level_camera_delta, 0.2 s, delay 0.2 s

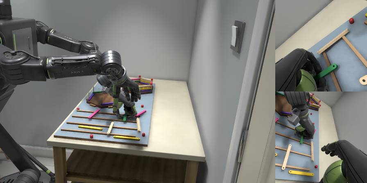R -38 381 913, 3 100 7, 44 -7 90, 96, tips 15 -12 123, 21 106 124, 4 106 125, -13 107 122, -28 104 102. L -30 542 1118, 0 100 -1, -100 0 6, 8, tips 18 -30 107, 18 -63 108, 6 -43 74, -10 -40 66, -21 -39 59. Base. Camera 557, 2 34 94, 100 -5 0

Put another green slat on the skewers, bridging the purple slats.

R500500500t500500500i500500500r500500500 L500500500500500500493t499495499i500505500m500500499r500500499l500500500 B500500500
